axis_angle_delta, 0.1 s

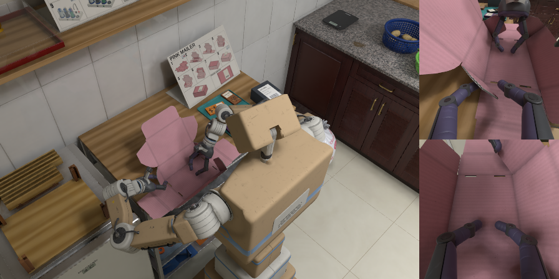R 405 -13 17, -1 60 -80, 100 -2 -2, 22, tips 0 -21 145, 0 18 145. L 443 151 56, 13 -79 -60, -98 -19 3, 32, tips 0 24 146, 0 -24 147. Base. Camera -456 704 1484, 48 -46 -75, -69 -73 0

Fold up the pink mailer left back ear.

right position: -0.2 0.0 -0.8; rotation: -0.75 0.59 0.30 0.3; gripper: 2.8; thumb: 0.0 -0.2 0.1; index: 0.0 0.4 0.2
left position: -0.9 -2.8 0.6; rotation: -0.68 -0.56 -0.46 2.6; gripper: 2.9; thumb: 0.0 0.0 0.0; index: 0.0 0.2 -0.1
base: 0.0 0.0 0.0
